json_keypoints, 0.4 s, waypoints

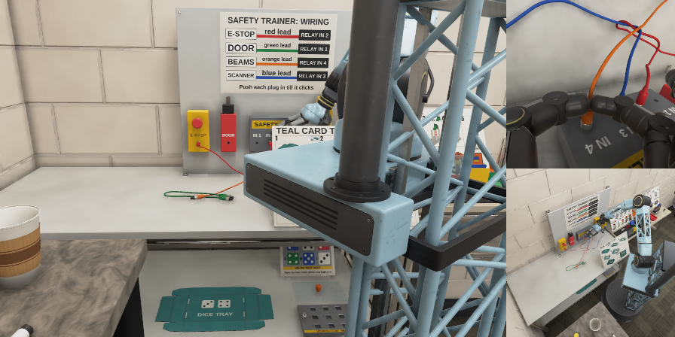R 640 -328 140, 36 36 -86, 41 77 49, 0, tips 0 -13 159, 30 95 176, 0 9 161, -30 95 176. Camera -358 591 474, 77 -56 -30, -58 -81 1
{"arm": {"points": [597.4, -371.1, 243.7, 636.0, -335.6, 135.3, 644.1, -320.1, 145.1], "thumb": [0.0, -12.9, 159.0], "index": [30.3, 94.5, 175.7], "middle": [0.0, 8.8, 160.9], "ring": [-30.3, 94.7, 175.9]}}

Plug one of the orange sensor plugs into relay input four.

{"arm": {"points": [596.4, -371.6, 244.9, 635.7, -336.6, 136.6, 643.8, -321.1, 146.4], "thumb": [0.0, 2.6, 147.9], "index": [30.3, 95.5, 175.7], "middle": [0.0, -14.8, 143.9], "ring": [-30.3, 95.6, 175.8]}}
